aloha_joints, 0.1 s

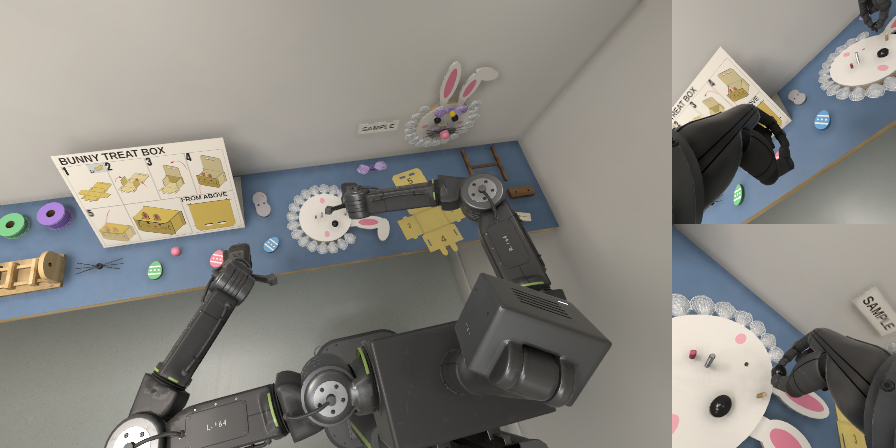R joints 90 5 -114 83 54 -68 100, 569 40 62, -1 0 -100, 99 -14 -1, 5, tips 13 31 104, 14 58 105, 5 38 53, -8 36 47, -18 35 43. L joints 107 100 -114 137 57 -59 46, 394 350 150, 0 0 -100, -100 0 0, 0, tips 14 -34 89, 17 -43 91, 6 -37 57, -8 -35 51, -18 -34 46. Torso joints 765. Base. Camera 99 236 1019, 38 -14 -91, -21 -98 7
[1.871, 1.744, -1.994, 2.396, 0.992, -1.031, 0.798, 0.00, 0.014, -0.034, 0.089, 0.017, -0.043, 0.091, 0.006, -0.037, 0.057, -0.008, -0.035, 0.051, -0.018, -0.034, 0.046, 1.578, 0.095, -1.990, 1.442, 0.937, -1.184, 1.750, 0.06, 0.013, 0.031, 0.104, 0.014, 0.058, 0.105, 0.005, 0.038, 0.053, -0.008, 0.036, 0.047, -0.018, 0.035, 0.043, 0.765, 0.000, 0.000, 0.000]

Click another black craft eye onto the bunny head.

[1.871, 1.744, -1.994, 2.397, 0.991, -1.032, 0.799, 0.00, 0.015, -0.036, 0.089, 0.017, -0.042, 0.090, 0.006, -0.037, 0.056, -0.009, -0.035, 0.050, -0.018, -0.034, 0.045, 1.530, -0.006, -1.975, 1.312, 0.930, -1.139, 1.680, 0.00, 0.015, 0.043, 0.099, 0.014, 0.044, 0.101, 0.005, 0.038, 0.053, -0.009, 0.035, 0.047, -0.018, 0.034, 0.043, 0.765, 0.000, 0.000, 0.000]
